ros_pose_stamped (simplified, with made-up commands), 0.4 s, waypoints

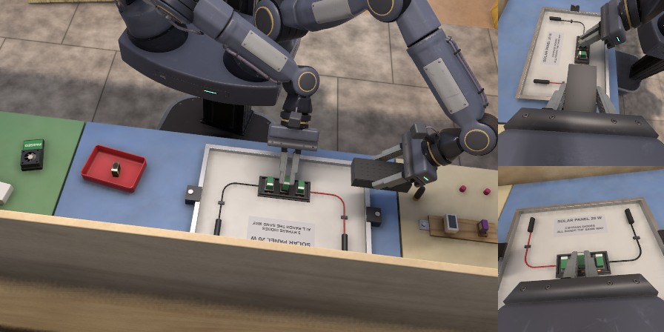R 395 334 840, 71 16 -68, 22 -97 1, 12. L 353 520 913, 15 -64 -75, -97 -22 0, 54. Camera 1010 383 1816, -53 -12 -84, -32 95 6
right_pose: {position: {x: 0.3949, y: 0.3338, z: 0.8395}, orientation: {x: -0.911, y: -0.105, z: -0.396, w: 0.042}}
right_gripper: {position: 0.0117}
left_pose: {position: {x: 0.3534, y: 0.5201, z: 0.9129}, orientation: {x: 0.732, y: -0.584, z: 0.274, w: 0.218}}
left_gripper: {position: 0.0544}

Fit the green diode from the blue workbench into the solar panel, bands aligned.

right_pose: {position: {x: 0.3945, y: 0.3330, z: 0.8241}, orientation: {x: -0.912, y: -0.105, z: -0.394, w: 0.043}}
right_gripper: {position: 0.0000}
left_pose: {position: {x: 0.3532, y: 0.5200, z: 0.9131}, orientation: {x: 0.732, y: -0.584, z: 0.274, w: 0.218}}
left_gripper: {position: 0.0444}
